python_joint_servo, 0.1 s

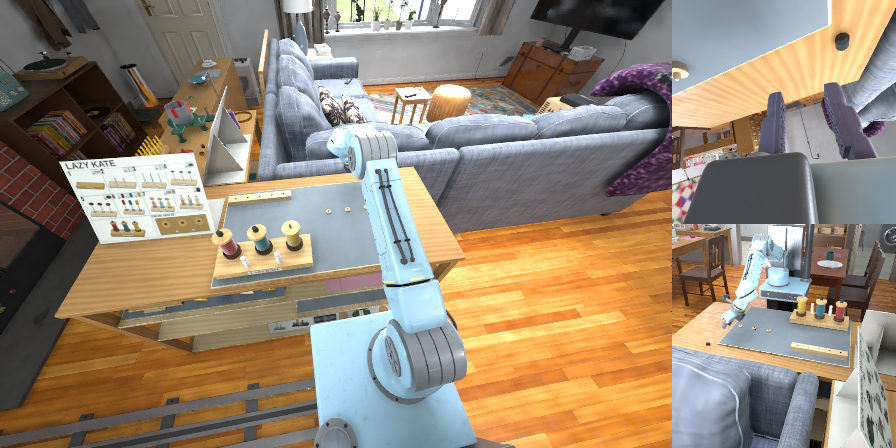R joints -2 62 2 61 -58 74 -78, 730 -72 96, 1 -52 -85, 98 -16 11, 33. Torso joints 535. Base. Head -10 52. Camera 14 172 716, 61 -11 -79, -17 -98 0
arm.servo_j([-0.028, 1.078, 0.030, 1.072, -1.015, 1.297, -1.358])
arm.gripper.move(0.033)
torso.move(0.535)
base.move(0.000, 0.000, 0.000)
head.move(-0.176, 0.906)

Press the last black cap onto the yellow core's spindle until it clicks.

arm.servo_j([0.015, 1.142, 0.019, 1.004, -1.059, 1.189, -1.438])
